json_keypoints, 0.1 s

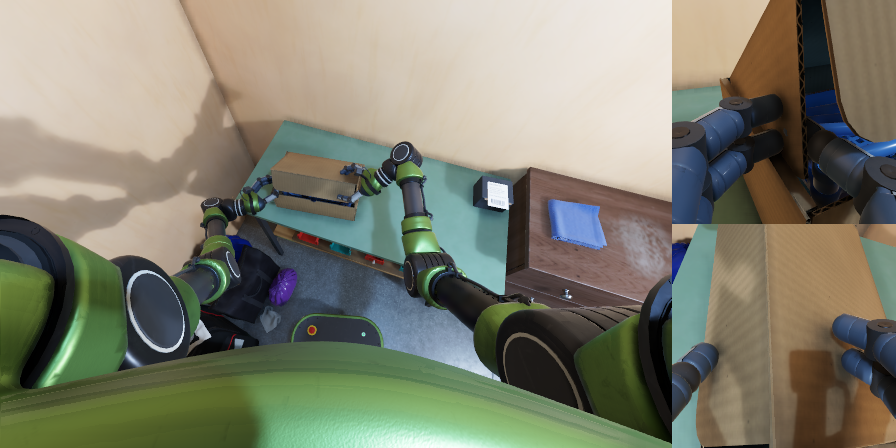R 602 15 943, 31 76 -57, 94 -13 33, 71, tips 0 -49 146, 12 37 147, -12 42 146. L 629 275 887, 84 -54 -4, -55 -83 -10, 0, tips 0 9 145, 12 -9 147, -12 -6 146. Base. Camera 95 6 1661, 44 3 -90, 7 -100 0
{"right": {"points": [564.6, -76.8, 1010.8, 559.0, 21.0, 927.8, 644.2, 8.8, 957.8], "thumb": [0.0, -48.8, 145.7], "index": [11.5, 36.7, 146.6], "middle": [-11.5, 42.3, 146.2]}, "left": {"points": [528.8, 340.5, 892.2, 623.9, 266.8, 886.3, 634.8, 283.5, 888.4], "thumb": [0.0, 8.6, 145.1], "index": [11.5, -8.8, 146.6], "middle": [-11.5, -6.4, 145.7]}, "base": [0.0, 0.0, 0.000]}

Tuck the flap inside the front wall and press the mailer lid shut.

{"right": {"points": [564.0, -77.1, 1005.2, 572.7, 18.5, 924.3, 639.9, 9.0, 954.1], "thumb": [0.0, -43.0, 145.9], "index": [11.5, 36.2, 146.6], "middle": [-11.5, 38.2, 146.3]}, "left": {"points": [529.1, 341.9, 892.3, 623.4, 267.2, 886.6, 634.7, 284.0, 888.8], "thumb": [0.0, -16.5, 129.1], "index": [11.5, 4.4, 141.4], "middle": [-11.5, 7.7, 138.7]}}
